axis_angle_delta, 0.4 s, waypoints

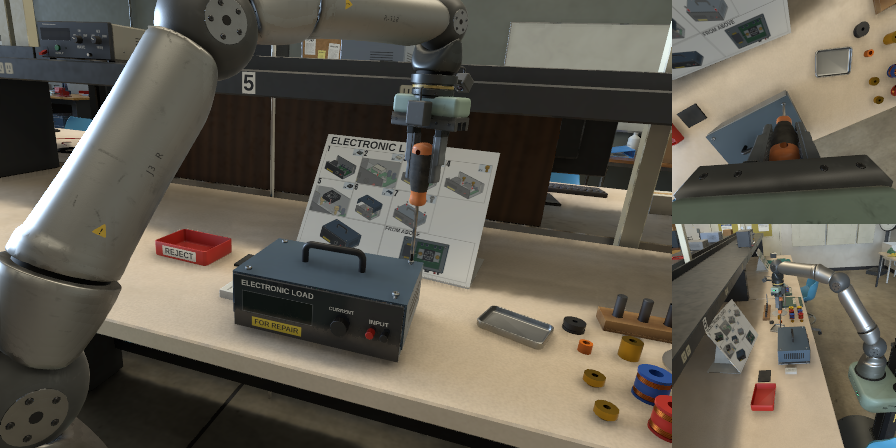R 526 -287 258, 0 0 -100, -39 -92 -1, 31. Base. Camera -194 -362 388, 91 28 -30, 31 -95 6

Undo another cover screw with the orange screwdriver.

position: 0.2 0.3 -0.2; rotation: -0.01 0.00 1.00 55.4; gripper: 2.2
base: 0.0 0.0 0.0
